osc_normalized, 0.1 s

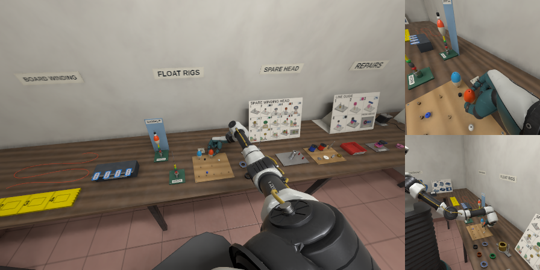R 512 -425 58, -10 57 -82, 98 18 0, 16, tips 15 24 124, 15 66 125, 7 44 67, -10 40 59, -21 40 54. Base. Head -34 40. Camera 72 -53 707, 62 -42 -66, -56 -83 1

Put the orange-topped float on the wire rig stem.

[-0.004, -0.001, 0.002, 0.000, 0.000, 0.000, 0.97, 0.000, 0.000, 0.000, 0.000, 0.000, 0.000, 0.000, 0.000, -0.006, 0.000, 0.000, 0.000, 0.000, 0.000, 0.000, 0.000, 0.000, 0.000, 0.000, 0.000]
